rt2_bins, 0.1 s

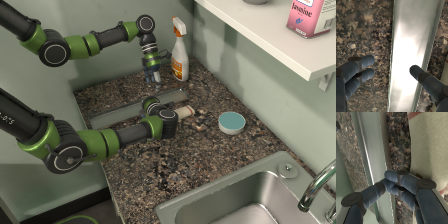R 540 83 38, 1 66 -75, -1 -75 -66, 0, tips 0 -4 144, 12 -3 143, -12 -3 144. L 628 195 77, 0 0 -100, -3 -100 0, 54, tips 0 36 145, 12 -35 147, -12 -35 146. Camera 262 -746 837, 30 67 -67, 90 -43 -3

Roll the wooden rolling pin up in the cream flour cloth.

0 128 133 130 138 128 128 255 128 128 128 128 128 128 128 128 128 128 128 128 128 128 128 146 128 128 128 128 128 128 128 128 128
